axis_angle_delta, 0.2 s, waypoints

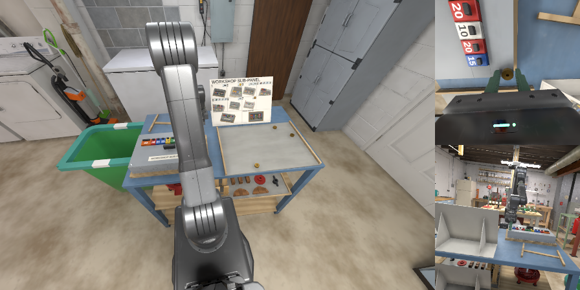R 566 -38 95, 0 0 -100, 100 -1 0, 33. Camera -90 -14 667, 66 -12 -74, -18 -98 0

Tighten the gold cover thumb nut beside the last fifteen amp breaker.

position: 0.0 0.0 0.0; rotation: 0.00 0.00 1.00 28.0
